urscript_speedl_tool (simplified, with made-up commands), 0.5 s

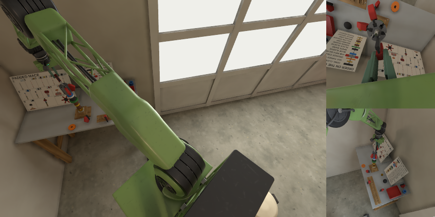R -719 687 781, 0 100 0, -72 0 -70, 15. Base. Camera 1066, 0 80 60, 100 0 0

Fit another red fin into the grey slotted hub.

speedl(in_tool([0.002, 0.001, 0.014, 0.00, 0.00, 0.00]), a=5)
rq_move(236)
set_base([0.000, 0.000, 0.000])
